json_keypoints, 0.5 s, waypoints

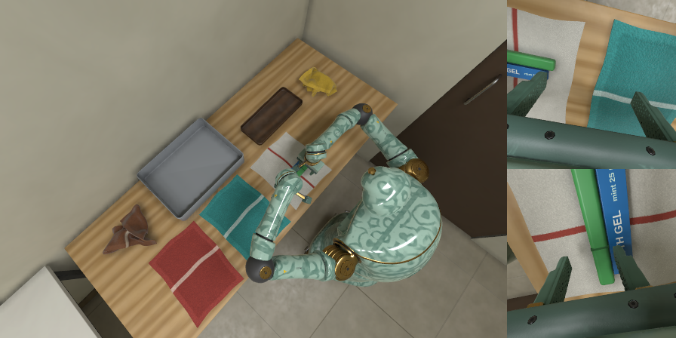R 495 -12 54, 1 0 -100, 100 2 1, 55. L 472 189 162, 0 0 -100, 0 100 0, 110. Base. Camera 379 428 1180, 25 -22 -94, -72 -70 -2
{"right": {"points": [493.6, -12.3, 173.8, 457.0, -12.7, 53.5, 532.4, -11.3, 54.2]}, "left": {"points": [472.4, 189.6, 281.8, 472.1, 254.5, 161.7, 472.3, 124.5, 161.9]}, "base": [0.0, 0.0, 0.000]}

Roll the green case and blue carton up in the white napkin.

{"right": {"points": [418.7, -90.8, 174.8, 387.8, -91.1, 54.8, 450.1, -90.0, 54.9]}, "left": {"points": [472.1, 189.4, 281.9, 472.0, 254.3, 161.9, 472.1, 124.3, 162.0]}}
